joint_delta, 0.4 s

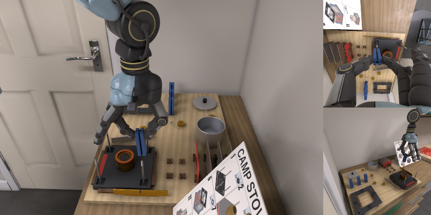R joints 37 33 45 118 -33 44 -144, 617 -10 225, -2 0 -100, -99 13 2, 15, tips 0 -20 175, 30 99 175, 0 18 177, -30 101 174. Torso joints 588. Base. Camera 646 -483 634, 5 81 -58, 100 -7 -2

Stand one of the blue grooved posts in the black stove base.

R499508490504490492502486t500520491i500500500m500468484r500500500 B500500500
